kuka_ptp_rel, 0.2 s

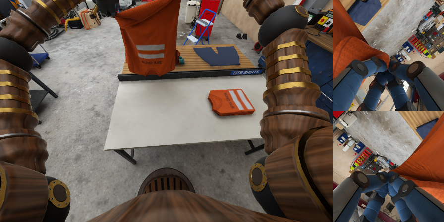R joints 27 104 -71 61 58 -62 -53, 1067 -199 716, 87 2 -49, -2 100 0, 0, tips 0 -10 179, 7 0 183, -1 10 181, -12 2 181. L joints 34 98 -75 70 54 -59 -46, 1062 249 629, 87 2 -50, -2 100 0, 3, tips 0 10 180, 14 -2 181, -1 -13 183, -6 -1 182. Torso joints 421. Base. Head -5 55. Camera 113 -6 835, 57 -5 -82, -9 -100 0

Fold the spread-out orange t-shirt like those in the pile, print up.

R: PTP_REL {A1 -0.29, A2 -0.76, A3 -0.49, A4 -0.22, A5 0.12, A6 -0.48, A7 0.22}
R: GRIP(0.0)
L: PTP_REL {A1 -0.03, A2 -0.42, A3 -1.20, A4 -0.32, A5 0.86, A6 0.53, A7 -0.21}
L: GRIP(0.0)
